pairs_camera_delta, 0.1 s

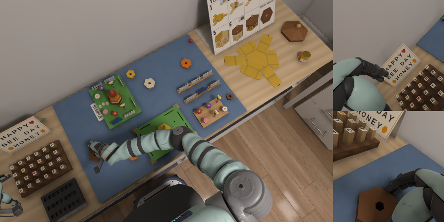R -326 197 1069, -23 50 83, -68 -69 23, 59, tips 13 3 104, 20 73 105, 6 77 105. L -493 254 736, 0 32 95, 53 80 -28, 81, tips 13 10 103, 18 -89 104, 3 -89 105. Base. Camera 1098, 0 -32 -95

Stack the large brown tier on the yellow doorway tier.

R: position x=+1 y=+1 z=+1 rotation rx=-0.4 ry=+0.3 rz=-0.1 grip=-16 thumb thumb_x=+0 thumb_y=+1 thumb_z=+0 index index_x=+0 index_y=+0 index_z=+0 middle middle_x=-1 middle_y=-6 middle_z=+0 | base forward=+0 left=+0 turn_left=+0.0
